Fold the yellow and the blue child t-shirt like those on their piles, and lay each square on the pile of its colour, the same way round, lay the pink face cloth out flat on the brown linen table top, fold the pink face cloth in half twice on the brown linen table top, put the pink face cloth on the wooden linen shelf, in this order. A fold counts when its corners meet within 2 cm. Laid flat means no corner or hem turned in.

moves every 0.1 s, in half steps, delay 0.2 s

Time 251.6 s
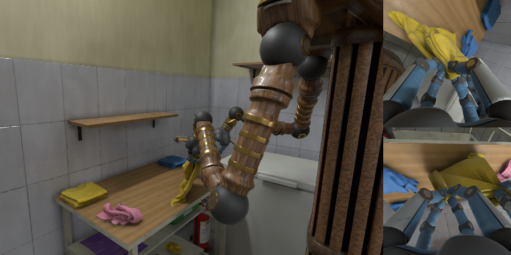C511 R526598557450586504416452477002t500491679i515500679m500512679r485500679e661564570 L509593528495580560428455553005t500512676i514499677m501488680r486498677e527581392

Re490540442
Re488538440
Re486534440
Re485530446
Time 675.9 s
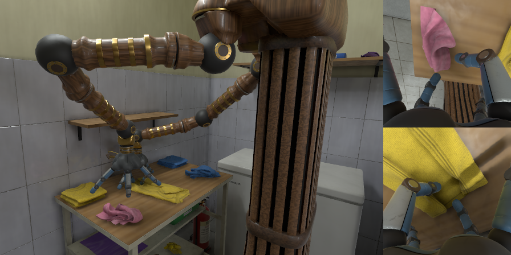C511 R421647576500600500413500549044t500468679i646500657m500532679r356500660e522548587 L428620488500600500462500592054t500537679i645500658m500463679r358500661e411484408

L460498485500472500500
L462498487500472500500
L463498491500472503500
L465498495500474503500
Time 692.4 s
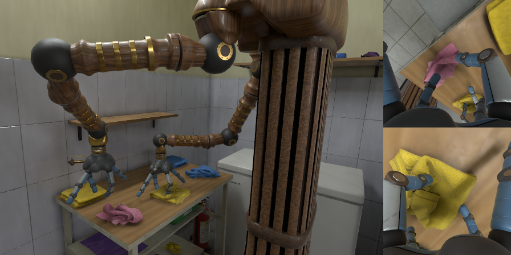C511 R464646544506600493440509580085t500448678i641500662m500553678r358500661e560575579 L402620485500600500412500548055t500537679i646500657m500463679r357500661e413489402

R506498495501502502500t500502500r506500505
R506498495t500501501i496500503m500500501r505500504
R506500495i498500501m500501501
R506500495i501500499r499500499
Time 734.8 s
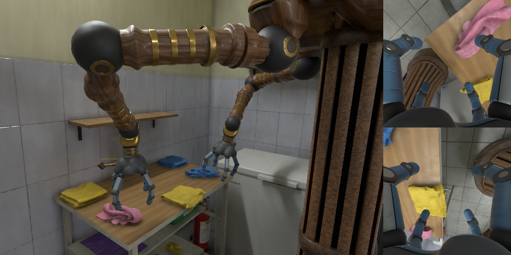C511 R541617548476597510516514402139t500415679i578500679m500574679r422500679e603496618 L444613463503600504410501544140t500585679i577500679m500425679r423500679e452484374

R497492505508498517500t500509500i490500500m500495500r510500500 L511480501503498498500t500491500i490500500m500505500r510500500
R497492505508498519500t500509500i495500500m500496500r505500500 L511482501503498498500t500491500i495500500m500504500r505500500
R498492504508500519500t500511500i496500500r503500500 L511482501503496498500t500489500i496500500r503500500
R499492506508500517500t500501500i497500500r503500500 L510480503503496498500t500499500m500503500r503500500
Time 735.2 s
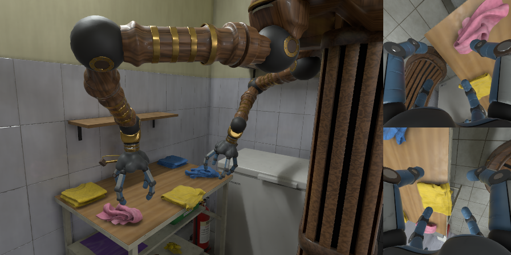C511 R539615549464592515515522404120t500426679i565500679m500566679r435500679e609500618 L446609464504600506409501542118t500573679i565500679m500436679r436500679e453482372

R499492506508498517500t500503499i491500498m500492499r509500498 L510480503t500497500i491500499m500508499r508500499
R498494504508498517500t500504500i499500500m500499500r501500500 L511482501502498499500t500496500i499500500m500501500r501500500
R497494505508498517500t500504500i498500500m500498500r502500500 L511482501502496496500t500496499i497500499m500502499r502500499
R498494504508498517500t500507499i495500499m500495499r504500499 L510482503502496496500t500496500i503500500m500497500r497500500
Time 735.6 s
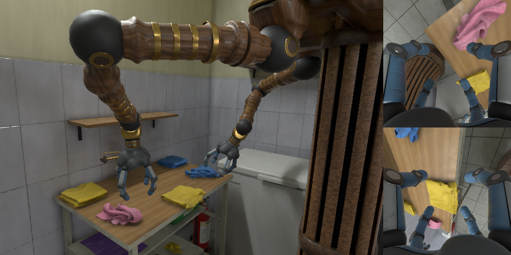C511 R538613550452586520513529405108t500432679i559500678m500560678r441500678e615505618 L448605464505600508409502540108t500568679i560500679m500441679r441500679e454481370

R500494503507498515500t500502500i502500500m500502500r498500500 L510484503502498499500
R499494506506500513500 L508484501502498499500
R498494504506500513500r495500501 L508484501502496499500
R498496501506498513500e547536491 L508486501r499500500
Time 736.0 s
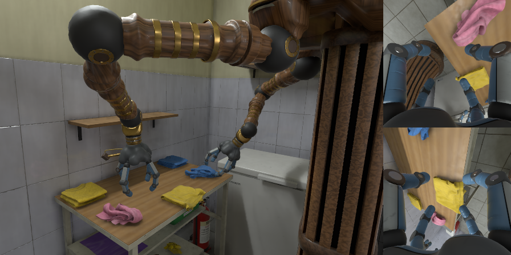C511 R537612552443579523511535407101t500438679i558500678m500559678r442500678e620509617 L450601465507599509408503538104t500563679i561500679m500439678r439500679e454479368

R500496503504498512500e573550483 L508488501502498499500
R501494504504500512500e576550480 L508488501503498498500
R501494502505500509500e565544479 L507488502
hold
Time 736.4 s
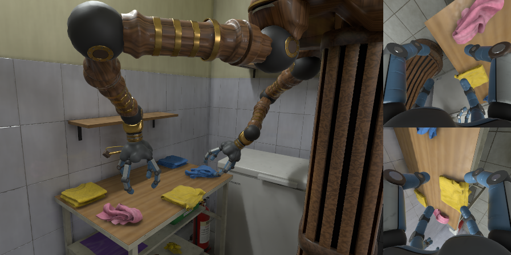C511 R535611553436572526508539408104t500438679i562500679m500562678r438500679e633518614 L451599465508599510407504536104t500562679i562500679m500439678r438500679e455478367

R500498500 L503498500
R500500503501500502500
hold
hold
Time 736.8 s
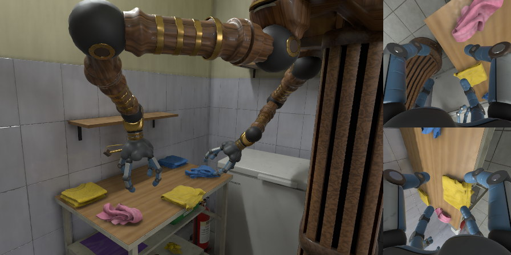C511 R535610553434570527507541409104t500438679i562500679m500562678r438500679e637521613 L452598466508599511407504536104t500562679i562500679m500439678r438500679e455478367

hold
R503498498
hold
L503498498
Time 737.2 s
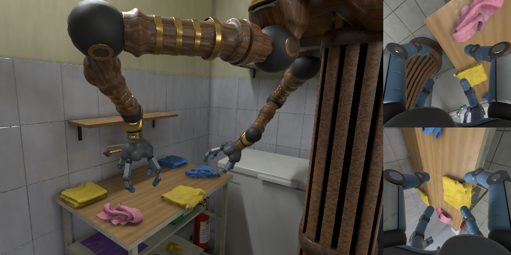C511 R535610553434570527507542409104t500438679i562500679m500562678r438500679e637521613 L452598466508599511407504536104t500562679i562500679m500439678r438500679e455478367

hold
hold
L503498500
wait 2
L508500504502500499500
L516502510505502496500
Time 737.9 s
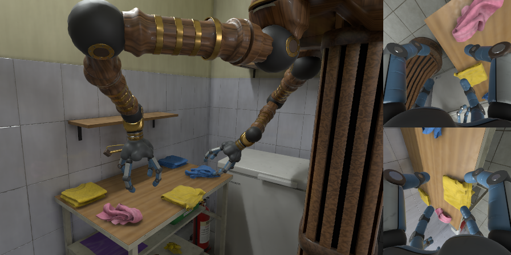C511 R535610553434570527507542409104t500438679i562500679m500562678r438500679e637521613 L452598465508599511407504536104t500562679i562500679m500439678r438500679e455478367

L524502517509504495500e498508507
L531502524511506494500e496504508
L540502532514506492500e498512504
L548502538518506488500e499520506
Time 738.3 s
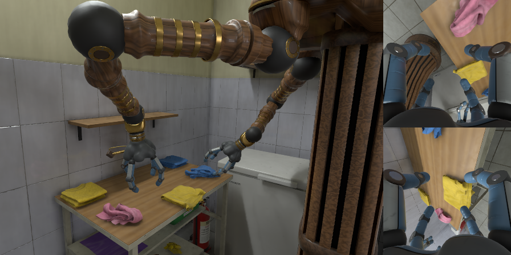C511 R535610553434570527507541409104t500438679i562500679m500562678r438500679e637522613 L456598469512598516408505539104t500562679i562500679m500439678r438500679e455479367

L555502543522508485500e498518507
L561498548524508486500e499524506
L565492556526506485500e500526503
L567488559530506484500e499524506
